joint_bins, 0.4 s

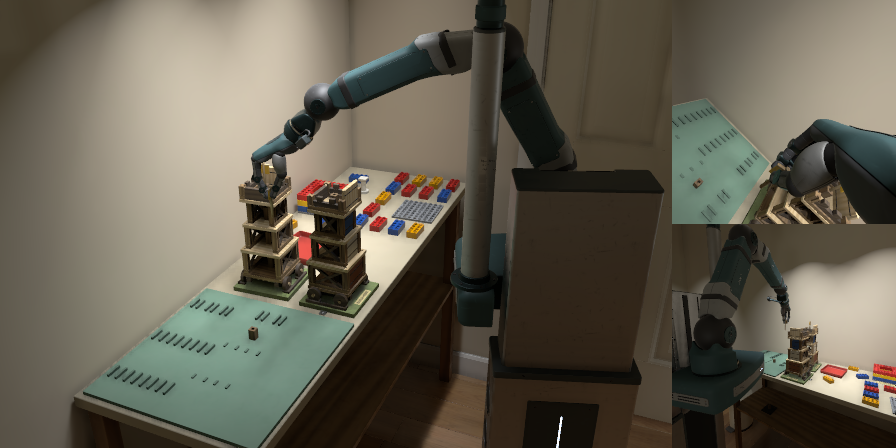R joints -83 19 95 26 6, 121 605 331, -6 5 -100, 21 98 3, 0, tips 16 40 124, 21 52 125, 4 54 125. Torso joints 676. Base. Camera -1245 274 931, 89 12 -44, 12 -99 -3

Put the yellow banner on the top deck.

152 91 158 134 125 0 128 128 128 128 128 128 128 128 128 128 128 128 128
